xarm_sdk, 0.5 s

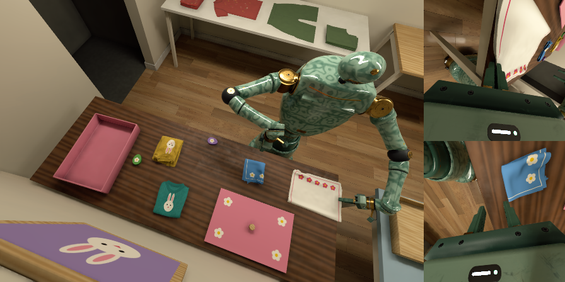R 374 -232 162, -1 0 -100, 100 -1 -1, 40. L 487 324 13, -1 -72 -70, 0 -70 72, 3. Base. Camera 883 -427 1124, -42 -9 -90, -31 95 5
right.set_servo_cartesian([374.3, -232.1, 162.1, -179.5, 0.0, 89.5])
right.set_gripper_position(306)
left.set_servo_cartesian([487.0, 323.9, 12.9, 134.1, 0.4, -0.5])
left.set_gripper_position(23)
base.move(0.0, 0.0, 0.0)

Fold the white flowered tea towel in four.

right.set_servo_cartesian([374.1, -231.9, 161.8, -179.5, 0.0, 89.5])
left.set_servo_cartesian([487.1, 318.6, 35.3, 138.4, 0.6, -0.4])
left.set_gripper_position(41)
base.move(0.2, 0.0, 0.0)
